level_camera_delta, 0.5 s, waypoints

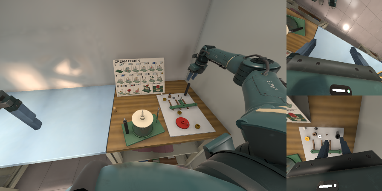R 359 375 629, -8 98 19, 94 1 35, 35. L -323 210 108, 0 100 0, -91 0 -42, 110. Base. Camera 1411, 0 66 75, 100 0 0

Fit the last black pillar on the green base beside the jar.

R510528508500500499500 L500499500 B500500500
